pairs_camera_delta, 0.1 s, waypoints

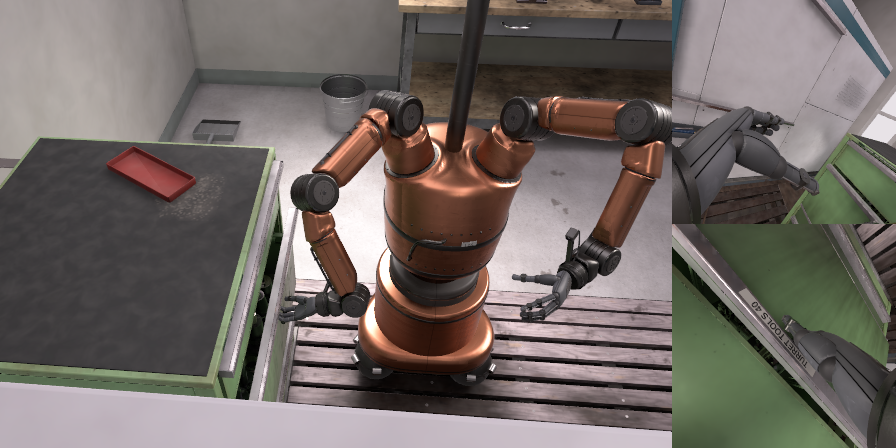R -159 201 1489, -94 -30 -16, -32 65 69, 0, tips 54 80 67, 19 69 89, 4 71 93, -11 67 90. L 395 148 1192, -98 10 17, 7 -62 78, 81, tips 13 10 103, 18 -89 104, 3 -89 105, -11 -90 102. Camera 1488, 0 -71 -70

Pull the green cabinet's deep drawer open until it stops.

R: position x=+27 y=+3 z=-4 rotation rx=-0.7 ry=+0.9 rz=-1.7 thumb thumb_x=+0 thumb_y=+0 thumb_z=+0 index index_x=+0 index_y=-5 index_z=-3 middle middle_x=+0 middle_y=+1 middle_z=+1 ring ring_x=+0 ring_y=-8 ring_z=-2 | L: position x=+4 y=+0 z=+0 rotation rx=-0.1 ry=-0.1 rz=+0.1
